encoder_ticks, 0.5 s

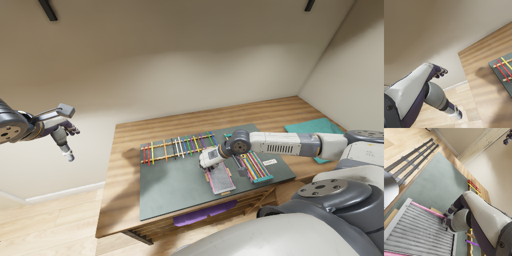R joints 24 75 -53 126 76 -40 -33, 374 -227 844, 10 -2 -99, 31 95 1, 0, tips 15 36 125, 17 52 126, 6 44 71, -10 41 64, -21 39 58. L joints 89 55 -80 118 61 -82 64, 546 200 1069, 0 0 -100, -100 0 0, 96, tips 15 12 123, 21 -106 124, 4 -106 125, -13 -107 122, -28 -104 102. Torso joints 717. Base. Camera 124 -34 1430, 64 -30 -71, -42 -91 0
2317,2898,1439,3479,2908,1592,1673,0,15,36,125,17,52,126,6,44,71,-10,41,64,-21,39,58,3056,2668,1143,3391,2737,1118,2773,96,15,12,123,21,-106,124,4,-106,125,-13,-107,122,-28,-104,102,717,0,0,2048

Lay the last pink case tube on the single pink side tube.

2317,2899,1439,3482,2905,1592,1677,6,15,30,125,15,58,127,6,44,72,-10,41,64,-21,39,57,3056,2668,1143,3391,2737,1118,2773,96,15,12,123,21,-106,124,4,-106,125,-13,-107,122,-28,-104,102,716,0,0,2048
